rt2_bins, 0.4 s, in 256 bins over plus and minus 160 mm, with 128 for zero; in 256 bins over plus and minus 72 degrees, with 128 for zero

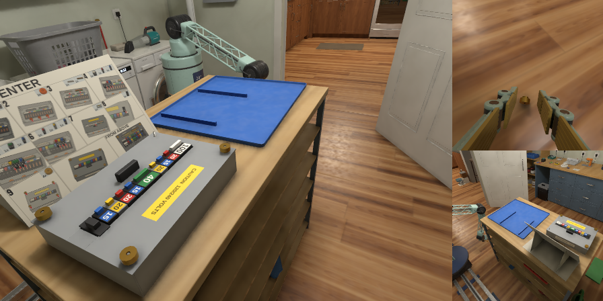R 605 83 93, 35 44 -83, 78 -62 -1, 42. Base. Camera 1320 -1490 1312, -47 69 -55, 85 51 -9

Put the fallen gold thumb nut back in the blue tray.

0 128 128 119 128 128 128 193 128 128 128
